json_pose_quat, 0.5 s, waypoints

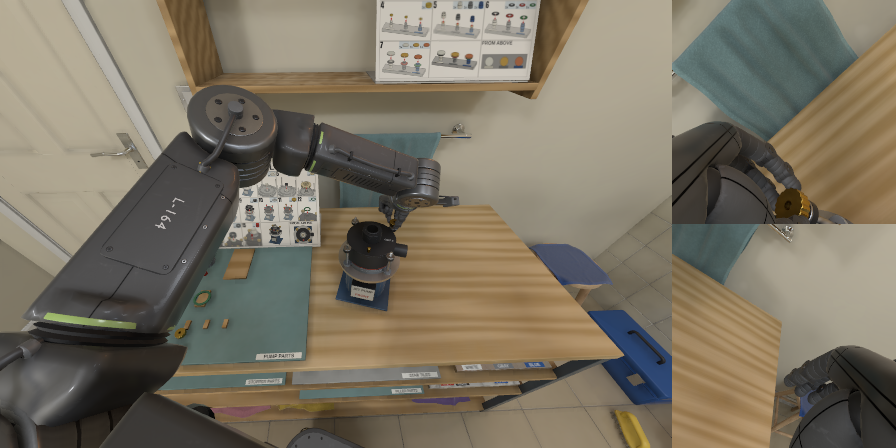R 418 -386 382, 0 0 -100, 100 0 0, 81, tips 13 -10 103, 18 89 104, 3 90 105, -11 90 102, -24 88 86. L 591 12 228, 0 0 -100, -94 -35 0, 14, tips 13 -25 103, 20 -53 105, 1 -51 104, -8 -33 52, -17 -33 47. Base. Head 18 42. Camera 132 23 613, 71 23 -67, 31 -95 0
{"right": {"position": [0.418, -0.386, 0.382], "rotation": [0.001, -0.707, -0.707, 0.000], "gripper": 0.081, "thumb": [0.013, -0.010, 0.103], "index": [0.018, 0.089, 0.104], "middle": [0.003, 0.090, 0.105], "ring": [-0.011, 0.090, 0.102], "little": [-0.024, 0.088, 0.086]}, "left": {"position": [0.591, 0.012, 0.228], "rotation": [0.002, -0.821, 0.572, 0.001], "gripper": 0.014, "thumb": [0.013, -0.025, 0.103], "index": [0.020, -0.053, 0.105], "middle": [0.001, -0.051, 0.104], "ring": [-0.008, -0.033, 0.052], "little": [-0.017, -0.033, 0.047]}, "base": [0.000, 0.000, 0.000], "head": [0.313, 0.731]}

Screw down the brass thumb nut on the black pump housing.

{"right": {"position": [0.419, -0.385, 0.383], "rotation": [0.000, -0.707, -0.708, 0.000]}, "left": {"position": [0.592, 0.013, 0.229], "rotation": [0.000, -0.434, 0.901, 0.002], "gripper": 0.000, "thumb": [0.013, -0.046, 0.096], "index": [0.018, -0.042, 0.101], "middle": [0.005, -0.044, 0.101], "ring": [-0.008, -0.033, 0.049], "little": [-0.018, -0.034, 0.044]}, "base": [0.000, 0.000, -0.001]}
